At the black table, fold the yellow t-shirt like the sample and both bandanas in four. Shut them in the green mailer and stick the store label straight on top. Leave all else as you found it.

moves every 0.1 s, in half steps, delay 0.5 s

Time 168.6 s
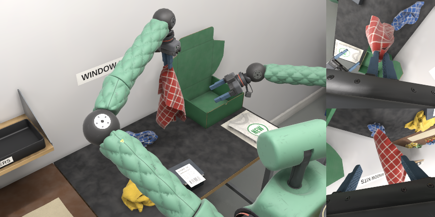C536 R551739597411545494508504400090e725718584 L501690582507599510418500558010e450681468

R479510487499508510500 L490488499502492501500
R480508489499508510500 L492488497500494500500
R480508489499508510500e479538525 L491488497500494500500
R482508490501508511496 L491490497500494500500
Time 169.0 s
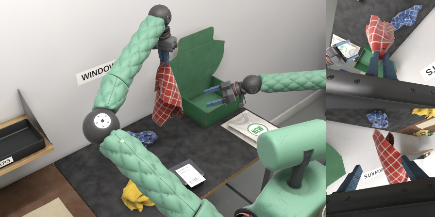C536 R543742595405532504497502400090e721713586 L498686582508599511414501551010e450679467

R480506491503508511500 L491488497503492499500
R478508495503508511500 L489488496503492499500
R478508495503508511500e472528522 L488488498500492500500
R478508495503508511496e470510520 L490488499500490500500
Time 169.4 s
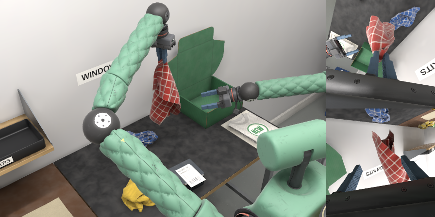C536 R539744593404526508492501400090e718719589 L496684583507599512412500547010e451678466

R475510494504510514500e457498522 L490486499502490501500
R468516494505512516500e447492527 L484486497503488499500
R464518494506512519497e436486529 L482484498503486499500
R456524498506514521500e419480534 L479482499501484498500
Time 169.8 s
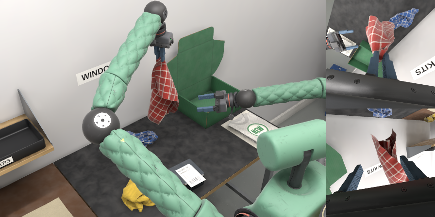C536 R535747592403519514486501401086e714728594 L494683583507599513409501542010e451677466

R449528500507516523496e403472539 L478480501502482501500
R447530501507516523500e388468539 L478480501502482501500
R446532503506516525497e370466537 L477480501502482501500
R445534507506518525500e354464534 L475480500502482501500
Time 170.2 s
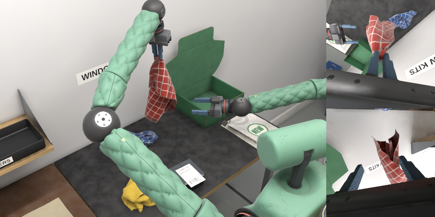C536 R529750592403508522478503402079e705725598 L491680583506599514406501534010e451676465

R447536508507518523500e348462526 L475482500503482499500
R453532508506516521500e362470517 L479486499503484499500
R465524505505512516500e385476510 L484486499502488501500
R482510503e429486504 L494488498502492501500
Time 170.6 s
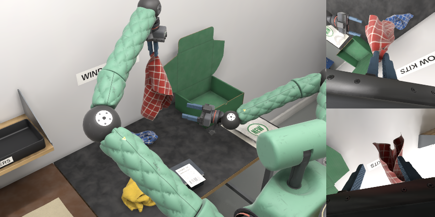C536 R518757593406490533467502406072e684718606 L486677585504599516402500521010e452674464

R496502501501504503500e468498502
Re487506502 L503498497500500500500
hold
R499496497500500500500 L497498497
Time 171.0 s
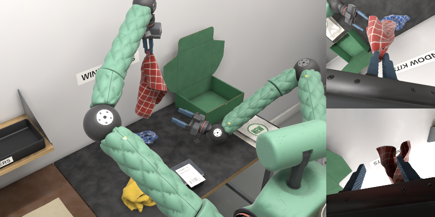C536 R508765595413474542457500410072e657711610 L481674586502598517400500509010e453672464

hold
hold
L497498495
L497498495
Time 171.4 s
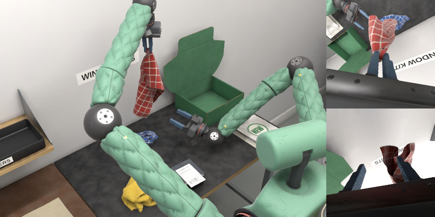C536 R508765596413474542456500410072e654710610 L482674586502598517400500509010e453672464

hold
hold
L499496496
hold
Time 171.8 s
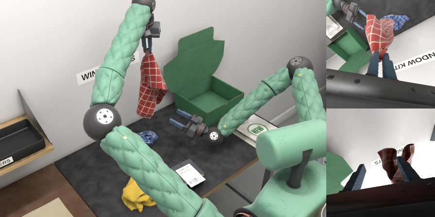C536 R508765596413474542456500410072e654710610 L481674586502598517400501509010e453672463

hold
hold
hold
hold
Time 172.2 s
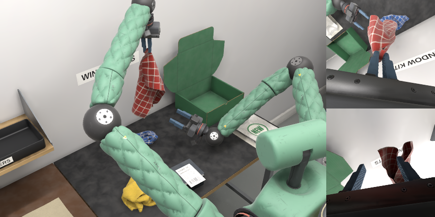C536 R508765596413474542456500410072e654710610 L481674586502598517400501509010e453672463

hold
hold
hold
hold
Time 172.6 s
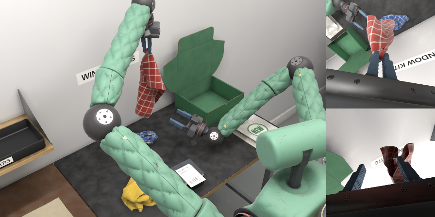C536 R508765596413474542456500410072e654710610 L481674585502598517400501509010e453672463

hold
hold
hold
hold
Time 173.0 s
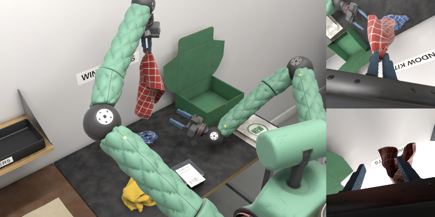C536 R508765596413474542456500410072e654710610 L481674585502598517400501509010e453672463

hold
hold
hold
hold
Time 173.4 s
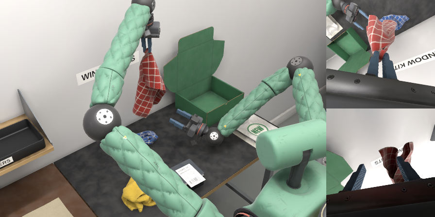C536 R508765596413474542456500410072e654710610 L481674585502598517400501509010e453672463

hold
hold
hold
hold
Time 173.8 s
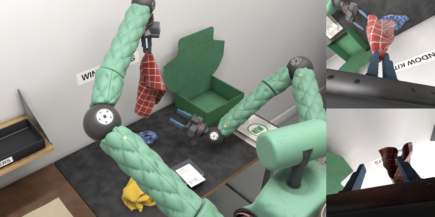C536 R508765596413474542456500410072e654710610 L481674585502598517400501509010e453672463

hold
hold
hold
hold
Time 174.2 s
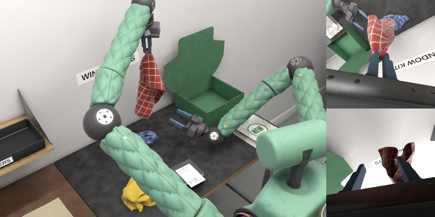C536 R508765596413474542456500410072e654710610 L481674585502598517400501509010e453672463

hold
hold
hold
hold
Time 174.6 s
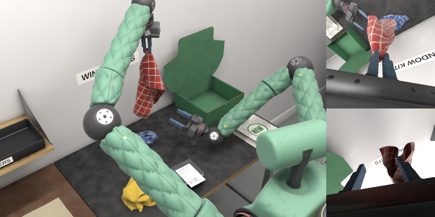C536 R508765596413474542456500410072e654710610 L481674585502598517400501509010e453672463

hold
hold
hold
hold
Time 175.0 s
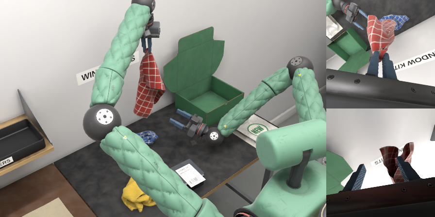C536 R508765596413474542456500410072e654710610 L481674585502598517400501509010e453672463

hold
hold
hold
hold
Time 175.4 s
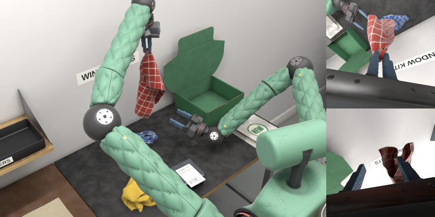C536 R508765596413474542456500410072e654710610 L481674585502598517400501509010e453672463

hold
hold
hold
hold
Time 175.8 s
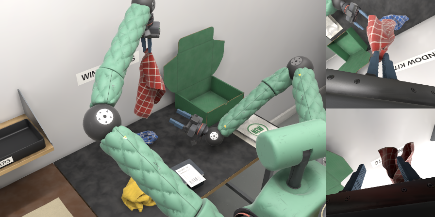C536 R508765596413474542456500410072e654710610 L481674585502598517400501509010e453672463

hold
R493494502500498500497e485492499
R487490508500494500500e482482496
R479484514500490500500e487482496
R475482517501488498494e492490497
R473480518500488500500e492496499
R472480516500488500500
R470482513500486500500
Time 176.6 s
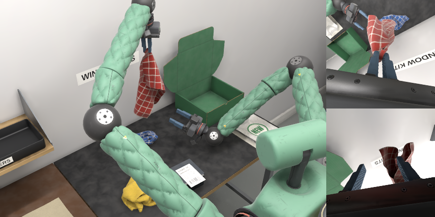C536 R506764597413474541458500409069e653708609 L481674585502598517400501509010e453672463

R468482515500486500495
R468484513500488500500
R469484511501488498497
R468482508501488498500
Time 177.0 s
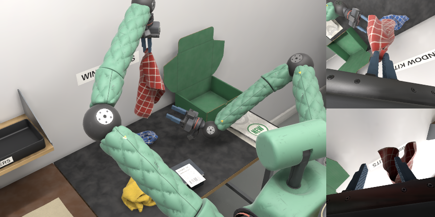C536 R501761601409474533466500406063e653706608 L481674585502598517400501509010e453672463

R468484508500490500500
R466486506500490500500
R465486505500492500496
R463486503500492500500e458502501
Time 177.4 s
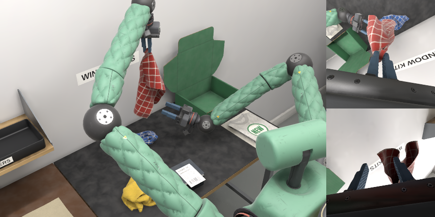C536 R493758605406474524476500403055e652705608 L481674585502598517400501509010e453672463

R463488498500492500500
R469488498500494500500
R478490497500496500500
R491494497
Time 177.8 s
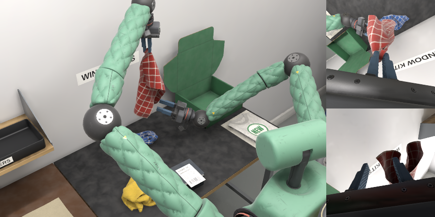C536 R486756607405474518482500402051e648705609 L481674586502598517400501509010e453672463

R497498497
hold
hold
hold
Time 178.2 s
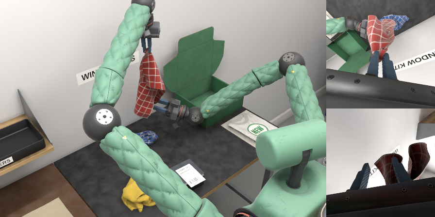C536 R481754607404474514486500401051e643704608 L481674585502598517400501509010e453672463

hold
R499496497
hold
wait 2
R501498498502500501486
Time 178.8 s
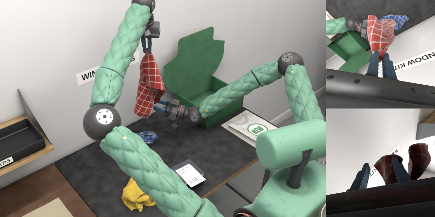C536 R480754607404474514486500401051e642704608 L481674585502598517400501509010e453672463

hold
hold
R499496497
R499496497500500500487
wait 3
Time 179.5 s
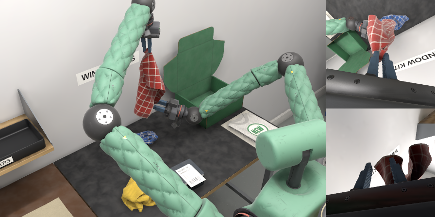C536 R480755607404474513486500401037e642704608 L481674585502598517400501509010e453672463

R501496496500500500494
hold
hold
hold
R499496497500500500494
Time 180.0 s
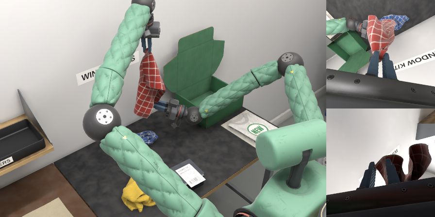C536 R480755607404474513486500401024e642704608 L481674585502598517400501509010e453672463

hold
hold
hold
R501498496501500498496
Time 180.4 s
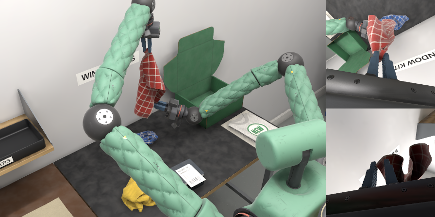C536 R480754607404474513486500401018e642704608 L481674585502598517400501509010e453672463

hold
hold
hold
R499496497500500500495
hold
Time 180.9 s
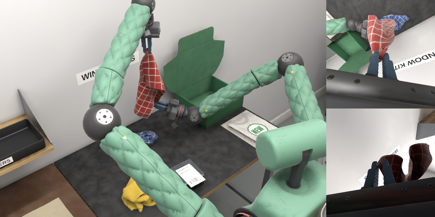C536 R480754607404474513486500401005e642704608 L481674585502598517400501509010e453672463

hold
hold
hold
hold
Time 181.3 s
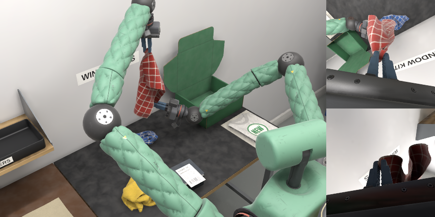C536 R480755607404475513486500401002e642704608 L481674585502598517400501509010e453672463

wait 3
R508486496499504497500 L492498491
R518474497498510493500 L481500487
R528460497496516486500 L471502480
R532450498496520482500 L466502476
R537442497496524480500 L464504475e485514493
R534446499495526477500e523432470 L465504478
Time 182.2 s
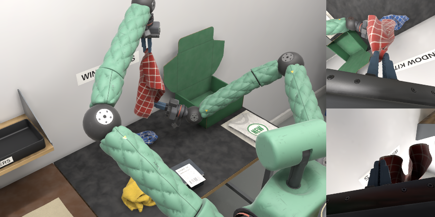C536 R481754607404475515485499401002e643703608 L480674585502598517400500509010e453672463

R530448497494524479500e517434468 L472506484
R529450501492522479500e514436465 L477508488
R527450502492514474500e519436462 L482508490
R523452499489506471500e528440461 L487506489
